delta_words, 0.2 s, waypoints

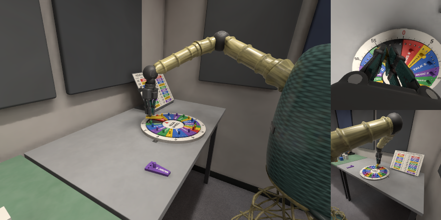R -79 343 926, 0 100 -1, 70 1 71, 10. Camera 417, 2 33 94, 100 -5 0

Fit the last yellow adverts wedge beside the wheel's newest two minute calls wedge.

R right 2 down 14 away 2 tipaway 0 close 10
